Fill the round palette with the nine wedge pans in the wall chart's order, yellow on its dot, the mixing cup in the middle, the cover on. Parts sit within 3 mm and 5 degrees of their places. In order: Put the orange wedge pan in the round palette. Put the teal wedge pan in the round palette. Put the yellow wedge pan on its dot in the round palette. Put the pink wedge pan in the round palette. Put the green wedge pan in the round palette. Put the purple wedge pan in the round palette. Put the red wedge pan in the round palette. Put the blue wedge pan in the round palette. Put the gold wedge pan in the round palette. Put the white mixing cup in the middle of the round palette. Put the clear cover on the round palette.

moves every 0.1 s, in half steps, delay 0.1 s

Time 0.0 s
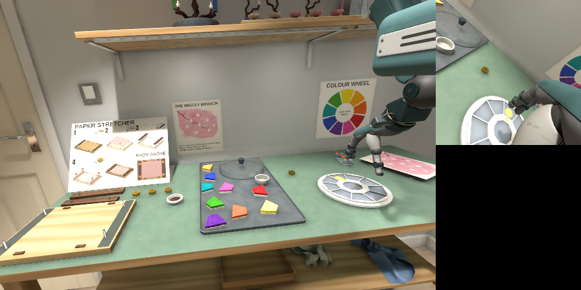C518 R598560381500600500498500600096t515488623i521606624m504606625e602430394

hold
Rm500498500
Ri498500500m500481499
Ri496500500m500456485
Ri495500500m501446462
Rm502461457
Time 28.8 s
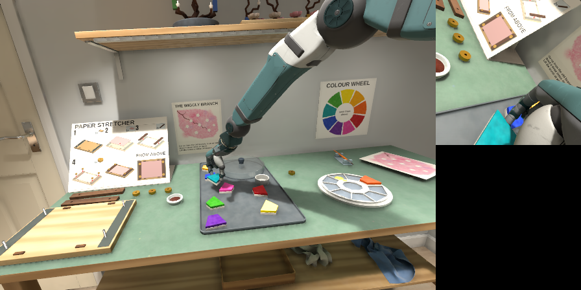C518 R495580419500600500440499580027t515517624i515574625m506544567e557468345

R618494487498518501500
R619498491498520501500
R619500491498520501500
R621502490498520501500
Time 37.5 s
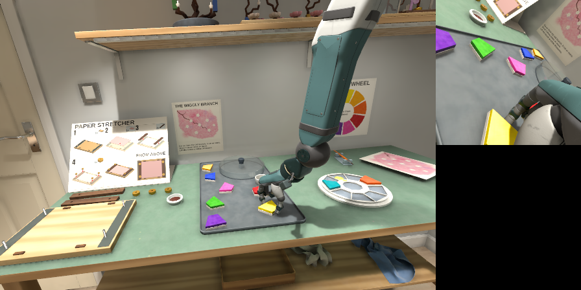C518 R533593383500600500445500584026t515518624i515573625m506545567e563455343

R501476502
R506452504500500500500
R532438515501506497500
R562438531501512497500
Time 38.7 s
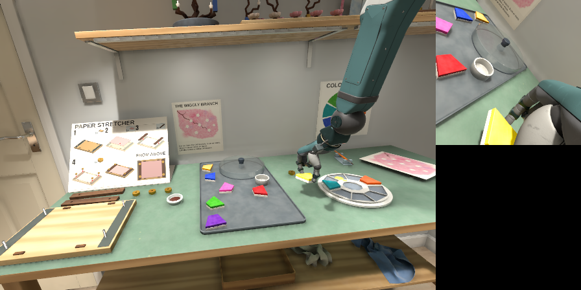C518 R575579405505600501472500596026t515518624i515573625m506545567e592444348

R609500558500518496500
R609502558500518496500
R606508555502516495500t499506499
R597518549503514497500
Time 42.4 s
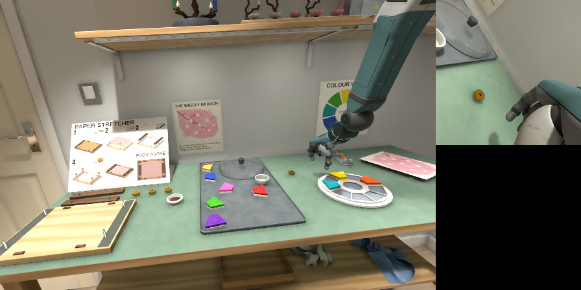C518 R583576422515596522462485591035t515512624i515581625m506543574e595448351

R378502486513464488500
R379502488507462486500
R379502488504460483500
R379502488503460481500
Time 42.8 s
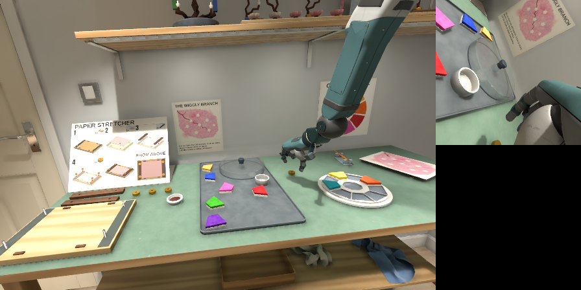C518 R557577420517593533436485575035t515512624i515581625m506543574e581450349

R381502487503460480500
R381500487503460480500
R380500485506462483500
R380500485509462484500
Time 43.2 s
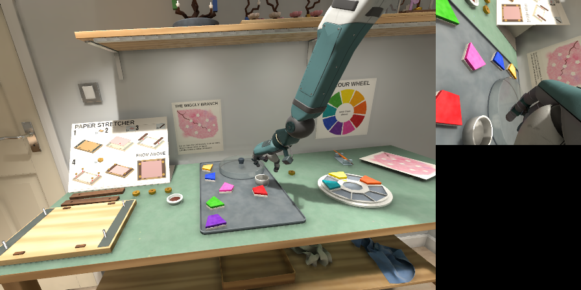C518 R529577418520588543413496549035t515512624i515581625m506543574e569454345

R380502485510464487500
R383512487510470492500
R392530487509474494500
R418540488507480497500
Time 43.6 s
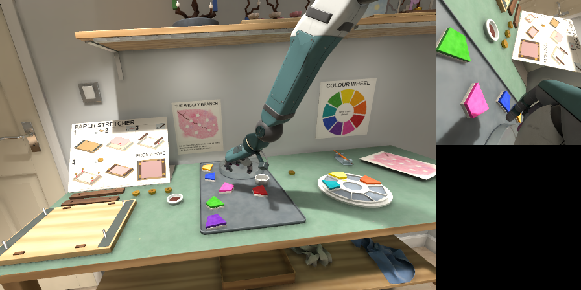C518 R507580417516584552405500530035t515512624i515581625m506543574e558462343

R454544493506488498500
R481534495
R494518496
hold
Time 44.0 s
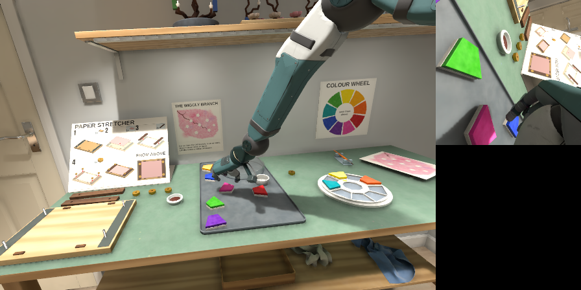C518 R501587416514583554403500525035t515512624i515581625m506543574e554469343

hold
hold
R500512500
R500526500502498499500
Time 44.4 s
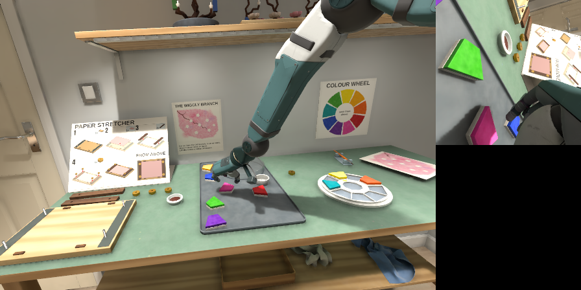C518 R501588416514583554403500525035t515512624i515581625m506543574e554470343

R498532501
R499530498
R500516500
R502506499
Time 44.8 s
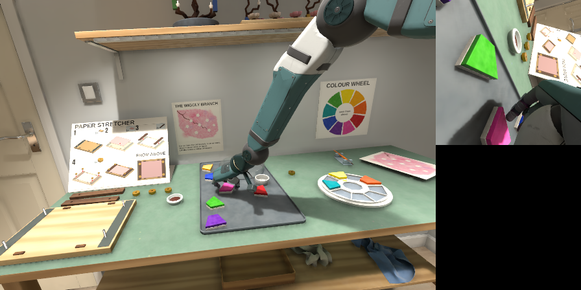C518 R501594416514582555403500524035t515512624i515581625m506543574e553475344

hold
hold
Rt500504500i500495500
hold
Rt500504500i500495500
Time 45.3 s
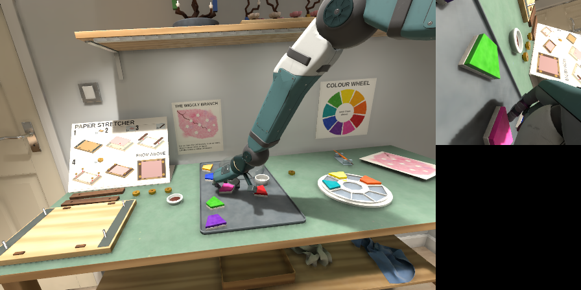C518 R501594416514582555403500524030t515516624i515577625m506543574e553475344

Rt500504500i500495500
Rt500504500i500495500
Rt500504500i500496500
Rt500502500i501498500
Rt500504499i501496499m500500497
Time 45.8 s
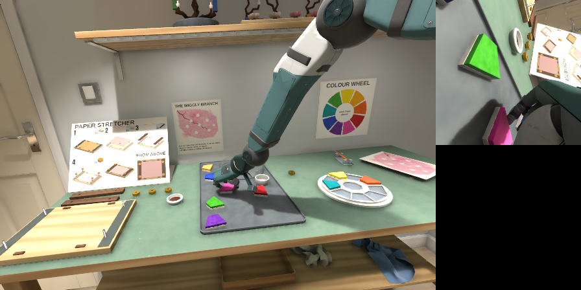C518 R501594416514582555403500524026t515518625i515574625m506543574e553475344

R500500500496504501500
R500498504480518508500t500506499i500494499m500500497
R499496509463536515500m500500497
R499496509456548520500m500500497
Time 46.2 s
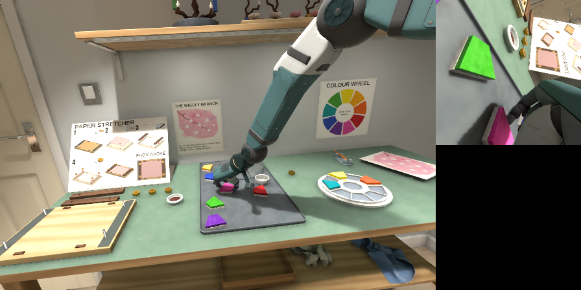C518 R501594416516590540407499538025t515518624i515574625m506543570e554475345

R499496509456556524500m500500497
R501496508459560527500
R503498507465562531500
R507500506471564535500
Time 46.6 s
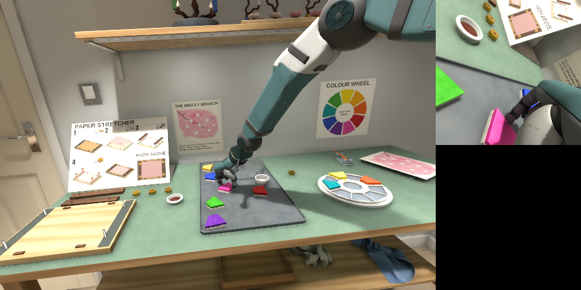C518 R501593417502600502438499578025t515518624i515573625m506543567e556476346

R509500505474564538500
R508500503478562541500
R509502501484560545500
R510504498488558550500
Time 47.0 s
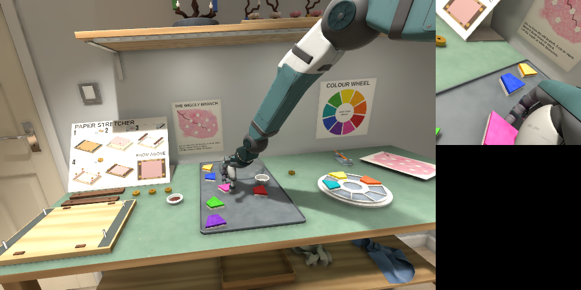C518 R501593417468594494480499598025t515518624i515573625m506543567e558476347

R512504497491554553500
R509506496496546555500
R507506497501536551500
R506504498502520532500
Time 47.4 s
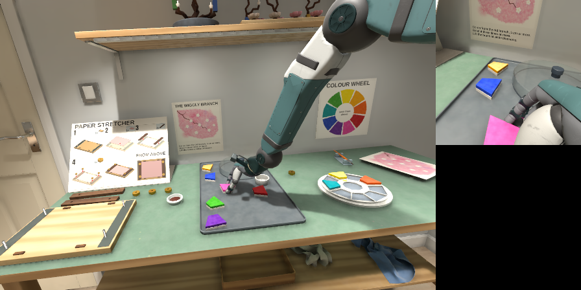C518 R502594417437577507511500599025t515518624i515573625m506543567e558478348

hold
hold
R500500500500500500500t502506500i501495500m500501499
Rt501504500i500496500
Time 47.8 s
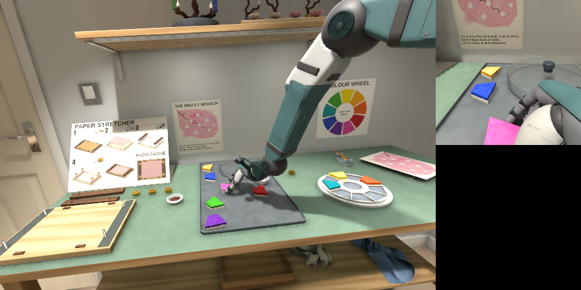C518 R502594417434574509513500599025t515519624i515574625m506544567e558479349

Rt500501500i500499500m500499500
Rt499499500i500501500m500499501
Rt499497500i500503500
Rt500495500i500505500
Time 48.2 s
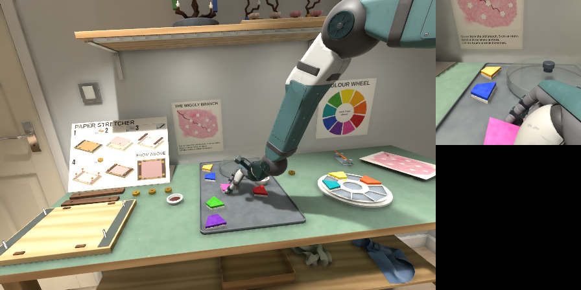C518 R502594417434574509513500599028t515516625i515576625m506543567e558479349

Rt500493500i500507500m500500503
Rt500496500m500500505
Rm500500505
hold
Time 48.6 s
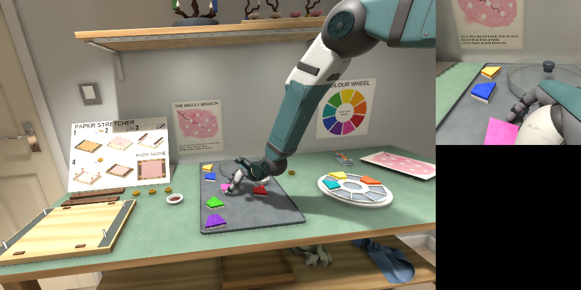C518 R502594417434574509513500599036t515511625i515582625m506543572e558479349

Rm500501502
R500498500499498498500
R498486501500494489500m500500501
R496474501499484477500
R493474503499468455500
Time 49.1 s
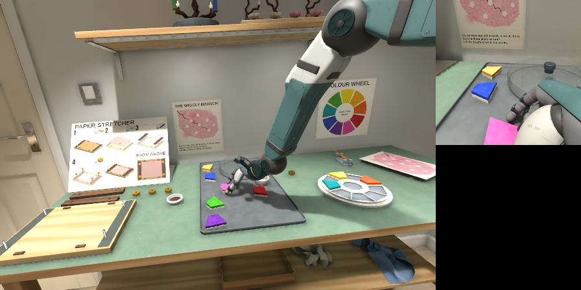C518 R502591417440580505508499600037t515511625i515582625m506543574e559475348

R489482504502450439500
R488488503510438438500
R489490500516432442500
R490494497522428448500
